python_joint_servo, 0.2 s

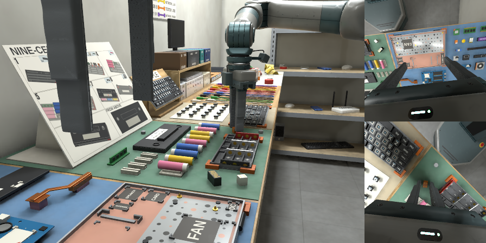R joints 99 34 -106 126 -91 77 -120, 474 -125 23, 0 0 -100, -50 86 0, 29. L joints -26 123 24 100 118 -80 22, 530 496 215, 0 0 -100, 0 100 0, 128. Torso joints 601. Base. Camera 376 781 277, 27 -93 -26, -96 -28 -1
right.servo_j([1.722, 0.597, -1.851, 2.191, -1.587, 1.338, -2.088])
right.gripper.move(0.029)
left.servo_j([-0.457, 2.145, 0.424, 1.743, 2.061, -1.393, 0.380])
left.gripper.move(0.128)
torso.move(0.601)
base.move(0.000, 0.000, 0.000)

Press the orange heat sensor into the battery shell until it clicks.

right.servo_j([1.721, 0.597, -1.851, 2.189, -1.587, 1.339, -2.091])
right.gripper.move(0.008)
